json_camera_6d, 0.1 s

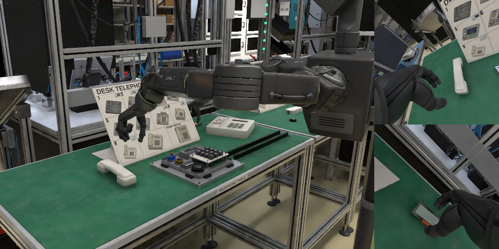R 29 -22 1703, 0 96 28, -73 -19 65, 48, tips 13 10 105, 20 71 106, 5 70 106, -9 34 56, -18 33 50. L -158 39 1025, 2 95 30, 96 8 -29, 31, tips 13 -17 104, 20 -61 105, 5 -62 105, -8 -34 56, -18 -33 50. Base. Camera 506, 0 -96 -29
{"right": {"position": [0.029, -0.022, 1.703], "rotation": [-0.678, 0.206, -0.705, -0.735, -0.194, 0.650], "gripper": 0.048, "thumb": [0.013, 0.010, 0.105], "index": [0.020, 0.071, 0.106], "middle": [0.005, 0.070, 0.106], "ring": [-0.009, 0.034, 0.056], "little": [-0.018, 0.033, 0.050]}, "left": {"position": [-0.158, 0.039, 1.025], "rotation": [0.295, -0.294, 0.909, 0.955, 0.075, -0.286], "gripper": 0.031, "thumb": [0.013, -0.017, 0.104], "index": [0.020, -0.061, 0.105], "middle": [0.005, -0.062, 0.105], "ring": [-0.008, -0.034, 0.056], "little": [-0.018, -0.033, 0.050]}, "base": [0.000, 0.000, 0.000]}

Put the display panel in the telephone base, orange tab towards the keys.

{"right": {"position": [0.028, -0.004, 1.708], "rotation": [-0.678, 0.207, -0.705, -0.735, -0.197, 0.649], "gripper": 0.048, "thumb": [0.013, 0.009, 0.104], "index": [0.020, 0.071, 0.106], "middle": [0.005, 0.070, 0.105], "ring": [-0.008, 0.034, 0.056], "little": [-0.018, 0.033, 0.049]}, "left": {"position": [-0.158, 0.039, 1.025], "rotation": [0.295, -0.294, 0.909, 0.955, 0.075, -0.286], "gripper": 0.032, "thumb": [0.013, -0.017, 0.104], "index": [0.020, -0.061, 0.105], "middle": [0.005, -0.062, 0.105], "ring": [-0.009, -0.034, 0.055], "little": [-0.018, -0.033, 0.050]}, "base": [0.000, 0.000, 0.000]}
